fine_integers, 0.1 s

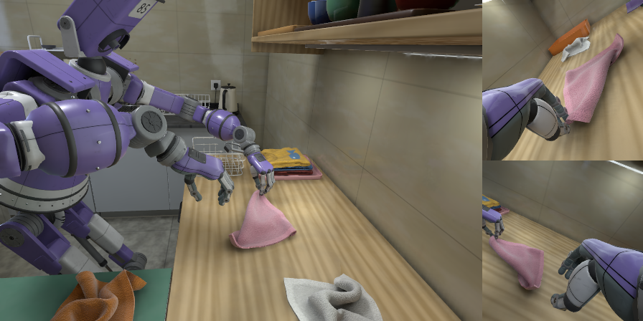R 418 -250 202, 9 21 -97, 99 4 10, 36, tips 14 21 124, 21 73 125, 4 72 125, -12 73 122. L 590 72 37, 11 -17 -98, -53 83 -20, 0, tips 13 -38 124, 22 -54 126, 4 -51 125, -13 -47 122. Base. Camera 449 -821 528, 6 92 -38, 100 -5 4
41780,-25035,20231,-20957,-22103,-3258,3629,1444,2114,12391,2090,7260,12548,408,7226,12510,-1210,7322,12160,58959,7241,3717,-8607,29477,-2924,0,1335,-3847,12407,2215,-5356,12598,415,-5080,12530,-1270,-4743,12194,0,0,0

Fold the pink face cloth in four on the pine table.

42151,-24897,20126,-20875,-22211,-3198,3581,1504,2173,12391,2120,7266,12482,412,7184,12582,-1208,7225,12158,58963,7246,3723,-8606,29477,-2924,0,1719,-5568,11775,2021,-4083,12097,450,-4579,12290,-1270,-4737,12195,7,5,0
